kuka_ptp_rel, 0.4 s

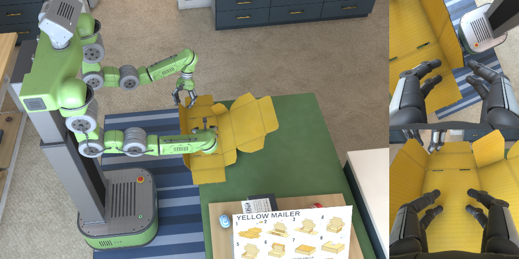R joints -1 -2 68 19 83 -104 30, 547 0 830, 1 76 -65, 100 -1 0, 51, tips 19 -34 147, 18 33 147, -18 32 146, -18 -32 146. L joints 11 -12 70 47 88 -159 40, 460 198 833, -18 -32 -93, -90 44 2, 49, tips 18 33 147, 18 -32 146, -18 -33 147, -18 33 147. Torso joints 662. Base. Camera 472 -1213 2350, 1 63 -78, 100 -8 -5

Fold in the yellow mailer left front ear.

R: PTP_REL {A1 -0.01, A2 0.18, A3 -1.35, A4 1.69, A5 0.18, A6 -0.47, A7 0.63}
R: GRIP(50.7)
L: PTP_REL {A1 -4.27, A2 -1.88, A3 3.75, A4 0.03, A5 -17.23, A6 14.86, A7 8.92}
L: GRIP(49.8)
